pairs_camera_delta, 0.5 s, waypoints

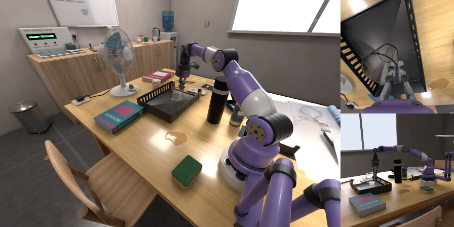R 64 -144 717, -5 76 65, 60 54 -59, 3. Camera 422, 0 -81 -59

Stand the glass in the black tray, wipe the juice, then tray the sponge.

position x=+0 y=+24 z=+17 rotation rx=-1.1 ry=+0.5 rz=-0.4 grip=+24
